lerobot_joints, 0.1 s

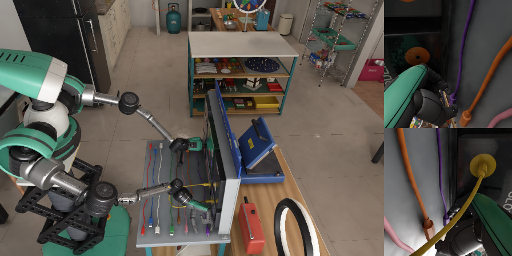R joints 74 25 -98 59 15 -65 42, 671 -284 794, 11 -76 -64, 99 14 0, 32, tips 15 15 125, 15 80 125, 6 44 74, -10 40 66, -22 39 60. L joints 79 14 -110 50 28 -69 49, 669 241 795, 3 77 -64, -100 4 0, 10, tips 15 -29 124, 15 -65 125, 6 -44 75, -10 -40 66, -22 -39 59. Torso joints 262. Base. Camera 569 -889 1840, 5 78 -62, 100 -5 2
{"right_j1.pos": 73.9, "right_j2.pos": 25.0, "right_j3.pos": -98.1, "right_j4.pos": 59.0, "right_j5.pos": 14.8, "right_j6.pos": -65.2, "right_j7.pos": 42.0, "right_grip.pos": 33, "right_thumb_x.pos": 15.2, "right_thumb_y.pos": 14.7, "right_thumb_z.pos": 124.8, "right_index_x.pos": 15.0, "right_index_y.pos": 79.5, "right_index_z.pos": 125.4, "right_middle_x.pos": 6.0, "right_middle_y.pos": 43.9, "right_middle_z.pos": 74.1, "right_ring_x.pos": -10.2, "right_ring_y.pos": 40.1, "right_ring_z.pos": 65.8, "right_little_x.pos": -21.8, "right_little_y.pos": 39.1, "right_little_z.pos": 59.9, "left_j1.pos": 79.5, "left_j2.pos": 13.5, "left_j3.pos": -110.4, "left_j4.pos": 49.9, "left_j5.pos": 27.6, "left_j6.pos": -69.3, "left_j7.pos": 48.7, "left_grip.pos": 11, "left_thumb_x.pos": 15.2, "left_thumb_y.pos": -28.7, "left_thumb_z.pos": 124.1, "left_index_x.pos": 15.4, "left_index_y.pos": -64.6, "left_index_z.pos": 125.5, "left_middle_x.pos": 5.9, "left_middle_y.pos": -43.7, "left_middle_z.pos": 74.5, "left_ring_x.pos": -9.9, "left_ring_y.pos": -40.1, "left_ring_z.pos": 66.3, "left_little_x.pos": -21.7, "left_little_y.pos": -38.9, "left_little_z.pos": 59.2, "t1.pos": 262.0, "forward.pos": 0.0, "left.pos": 0.0, "turn_left.pos": 0.0}

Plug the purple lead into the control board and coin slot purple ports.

{"right_j1.pos": 73.6, "right_j2.pos": 24.9, "right_j3.pos": -98.1, "right_j4.pos": 58.8, "right_j5.pos": 14.5, "right_j6.pos": -64.9, "right_j7.pos": 42.2, "right_grip.pos": 24, "right_thumb_x.pos": 15.1, "right_thumb_y.pos": 21.0, "right_thumb_z.pos": 124.7, "right_index_x.pos": 15.0, "right_index_y.pos": 75.0, "right_index_z.pos": 125.4, "right_middle_x.pos": 5.9, "right_middle_y.pos": 43.7, "right_middle_z.pos": 73.9, "right_ring_x.pos": -10.3, "right_ring_y.pos": 40.6, "right_ring_z.pos": 65.0, "right_little_x.pos": -21.5, "right_little_y.pos": 39.1, "right_little_z.pos": 60.0, "left_j1.pos": 78.9, "left_j2.pos": 13.1, "left_j3.pos": -110.4, "left_j4.pos": 48.8, "left_j5.pos": 27.4, "left_j6.pos": -68.7, "left_j7.pos": 48.8, "left_grip.pos": 5, "left_thumb_x.pos": 15.2, "left_thumb_y.pos": -32.3, "left_thumb_z.pos": 124.1, "left_index_x.pos": 15.3, "left_index_y.pos": -60.1, "left_index_z.pos": 125.4, "left_middle_x.pos": 6.6, "left_middle_y.pos": -43.2, "left_middle_z.pos": 74.2, "left_ring_x.pos": -10.0, "left_ring_y.pos": -40.2, "left_ring_z.pos": 65.6, "left_little_x.pos": -21.5, "left_little_y.pos": -38.9, "left_little_z.pos": 59.2, "t1.pos": 262.1, "forward.pos": -0.1, "left.pos": 0.0, "turn_left.pos": 0.0}
